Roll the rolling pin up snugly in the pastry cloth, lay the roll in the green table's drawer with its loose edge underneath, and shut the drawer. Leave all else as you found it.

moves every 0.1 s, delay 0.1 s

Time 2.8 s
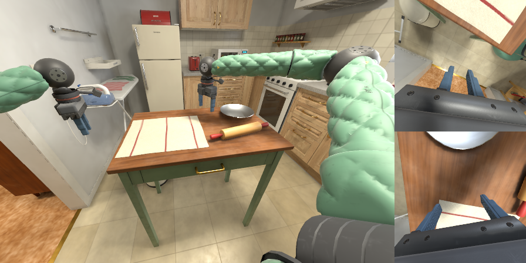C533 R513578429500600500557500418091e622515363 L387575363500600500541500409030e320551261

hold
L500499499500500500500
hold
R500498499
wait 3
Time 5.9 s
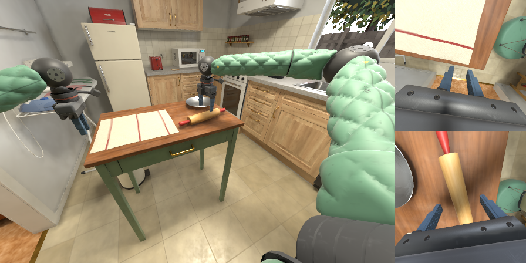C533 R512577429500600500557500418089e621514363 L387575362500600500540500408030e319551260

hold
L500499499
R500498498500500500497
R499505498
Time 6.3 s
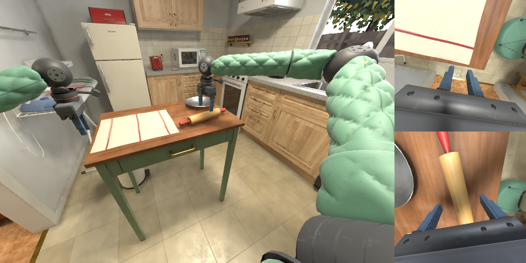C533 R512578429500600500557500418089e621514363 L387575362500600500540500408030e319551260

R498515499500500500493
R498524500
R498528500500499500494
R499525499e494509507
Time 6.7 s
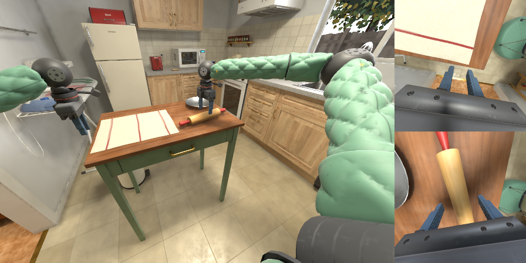C533 R512585429500600500557499418075e621518365 L387575362500600500540500408030e319551260

R499521498e493508507
R500513498e493505506
hold
hold
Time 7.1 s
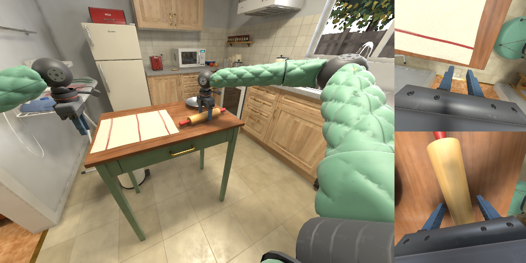C533 R512594429500600499557499418075e620520366 L387575362500600500540500408030e319551260

R499498499501500500460
R499498499501500500460
R500498499500500500460
R500498499500500500460
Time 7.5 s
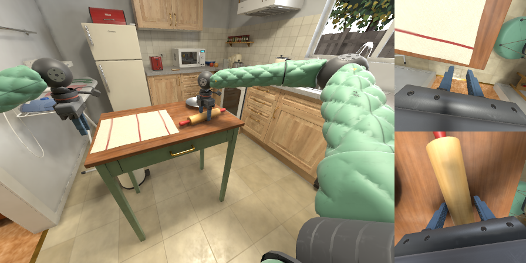C533 R512594429500600500557500418052e620520366 L387575362500600500540500408030e319551260

R500498499500500500490
R500498499500500500490
R500498499500500500490
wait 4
R500487499
R498476498
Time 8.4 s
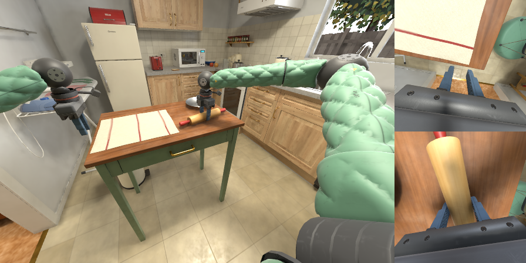C533 R512594429500600500558500418050e620520366 L387575362500600500540500408030e319551260

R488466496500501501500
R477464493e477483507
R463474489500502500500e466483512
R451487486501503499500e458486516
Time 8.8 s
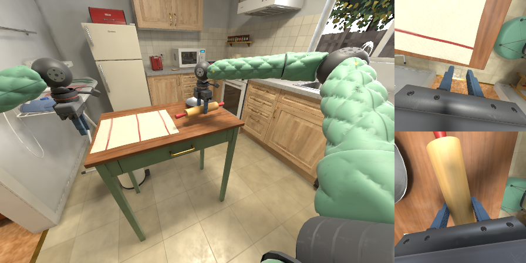C533 R505581428499600500556500417050e618516366 L387575362500600500540500408030e319551260

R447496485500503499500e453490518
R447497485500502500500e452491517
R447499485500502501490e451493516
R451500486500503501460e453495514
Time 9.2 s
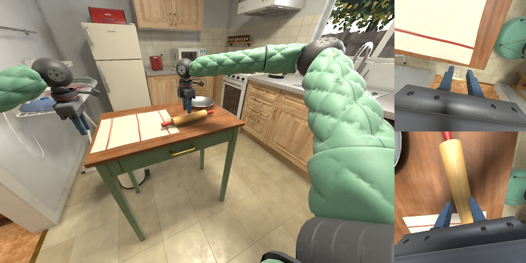C533 R483580422501600500553500415040e601509371 L387575362500600500540500408030e320551260

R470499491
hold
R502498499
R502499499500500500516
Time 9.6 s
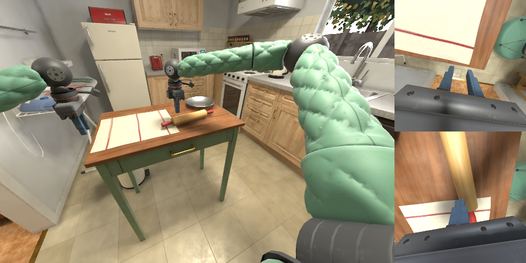C533 R473580419500600500551500414000e591506374 L387575362500600500540500408030e320551260

R505498501
R511497503500499500540
R520496505500499500532
R525496506500499500540
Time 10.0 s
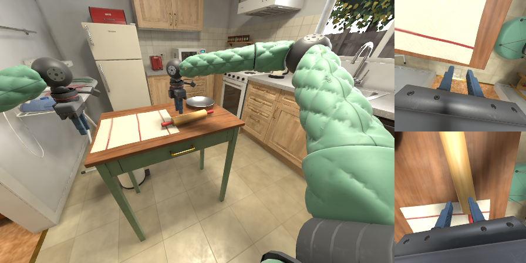C533 R476579420500600500552500414047e592507374 L387575362500600500540500408030e320551260

R528495507
R526495507500499500521e514505497
R522496505500498500500e510504498 L500499499
R515497503e504504500
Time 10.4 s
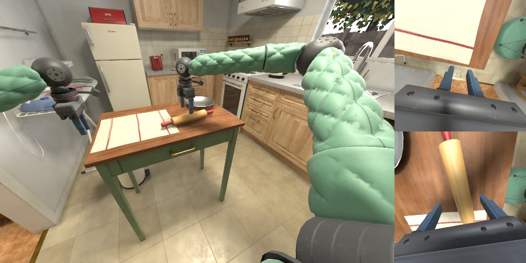C533 R486578423500600500553500415090e601509371 L387575362500600500540500408030e319551260

R508498501
R503499500
hold
hold
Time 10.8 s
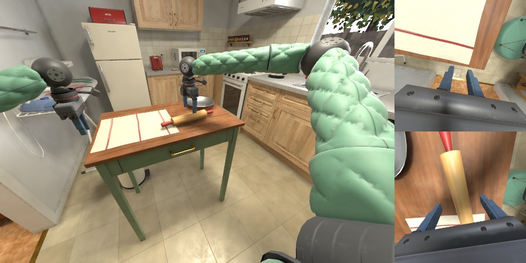C533 R490578424500600500554500416090e604509370 L387575362500600500540500408030e319551260

hold
R500498499
hold
R501498499
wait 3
R499509499501500500497
